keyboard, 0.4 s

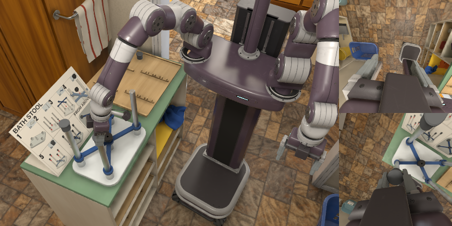R -252 927 630, -21 97 -7, -28 1 96, 40. L 402 829 476, 2 100 -6, -85 5 52, 94. Base. Camera 2051, 1 78 63, 100 -1 0

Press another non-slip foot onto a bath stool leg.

R> d1 f1 w1 z10 L> w1
